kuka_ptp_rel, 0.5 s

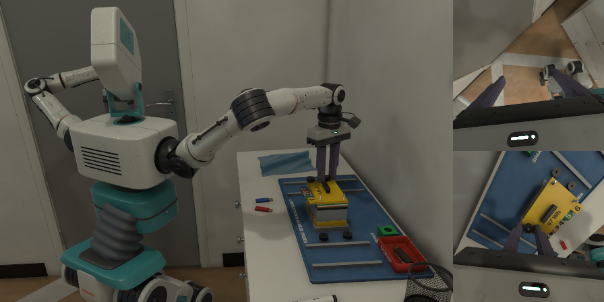R joints 19 129 -30 92 -54 84 105, 287 -589 113, 0 0 -100, -86 52 0, 34. L joints -12 117 39 114 -55 100 -141, 334 338 157, 0 0 -100, 0 -100 0, 128. Torso joints 204. Base. Camera -716 -867 610, 79 50 -37, 52 -85 -6

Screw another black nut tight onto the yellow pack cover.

R: PTP_REL {A1 7.77, A2 -8.27, A3 2.91, A4 -0.07, A5 -9.04, A6 8.32, A7 -59.24}
